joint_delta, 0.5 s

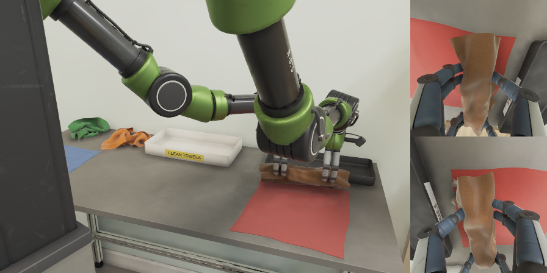R joints -2 31 59 13 -54 159, 707 -179 82, -4 -1 -100, -94 -33 4, 44, tips 0 -30 144, 12 31 146, -12 32 146. L joints -29 37 49 -31 -62 -123, 661 -47 82, -4 -2 -100, 94 33 -5, 43, tips 0 29 144, 12 -31 146, -12 -31 146. Torso joints 760. Base. Camera -244 -437 566, 74 56 -37, 60 -80 0

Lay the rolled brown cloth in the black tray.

R500498506498497504485t500530489i500475493m500475493 L500497509501496498485t500470489i500525492m500526492 B514490486
